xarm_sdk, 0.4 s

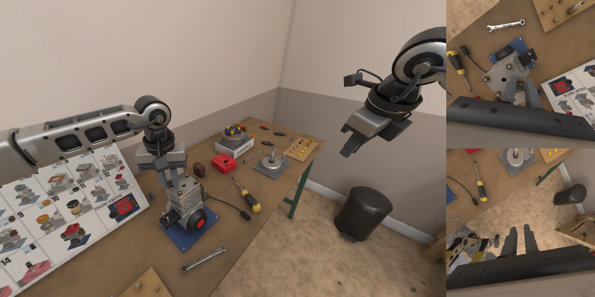R 409 -362 317, 28 -11 -95, 32 -93 20, 15. L 483 79 199, -1 0 -100, 6 100 0, 19. Base. Camera 128 -14 541, 82 -13 -55, -16 -99 0
right.set_servo_cartesian([409.3, -361.8, 317.3, 168.2, -13.0, 21.7])
right.set_gripper_position(118)
left.set_servo_cartesian([483.4, 79.1, 198.7, -179.8, -0.3, 176.7])
left.set_gripper_position(147)
base.move(0.0, 0.0, 0.0)

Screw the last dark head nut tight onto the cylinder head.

right.set_servo_cartesian([409.7, -361.9, 316.9, 168.2, -13.0, 21.7])
left.set_servo_cartesian([485.1, 74.3, 198.2, -180.2, -0.7, 227.2])
left.set_gripper_position(197)
base.move(0.0, 0.1, 0.0)
